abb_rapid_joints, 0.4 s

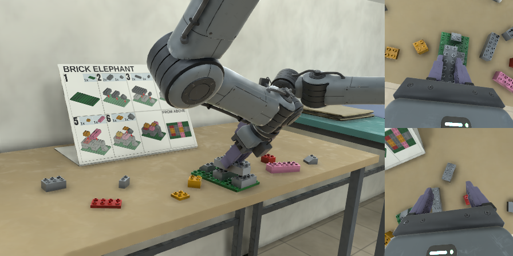R joints 3 25 -26 99 5 -61 -139, 540 -260 93, 61 -14 -78, -22 -98 0, 79. L joints 37 8 -94 85 16 -79 -98, 436 -71 64, 63 5 -77, 8 -100 1, 30. Torso joints 489. Base. Camera -228 649 367, 73 -64 -23, -65 -76 6
T_ROB_R: MoveAbsJ [2.8,25.4,-25.8,99.1,5.5,-61.4,-139.5], vmax, fine, tool0;
T_ROB_R: g_MoveTo 79.4;
T_ROB_L: MoveAbsJ [36.8,7.8,-94.3,84.7,16.2,-79.5,-97.6], vmax, fine, tool0;
T_ROB_L: g_MoveTo 30.2;
Set_torso [488.6];
Set_base [0.0,0.0,0.0];

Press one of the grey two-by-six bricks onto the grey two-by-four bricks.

T_ROB_L: MoveAbsJ [36.3,7.3,-94.8,82.6,16.2,-77.9,-96.9], vmax, fine, tool0;
T_ROB_L: g_MoveTo 0.0;
